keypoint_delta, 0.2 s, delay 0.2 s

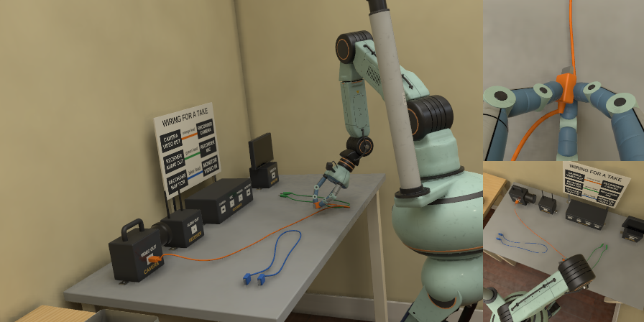R 213 540 1755, -67 70 -24, -32 2 95, 10, tips 0 -10 143, 8 13 148, -9 12 149. Base. Camera 587, -2 20 98, 99 12 0

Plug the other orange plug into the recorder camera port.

R457479518487482493499491475t500519488i491480491m499487495
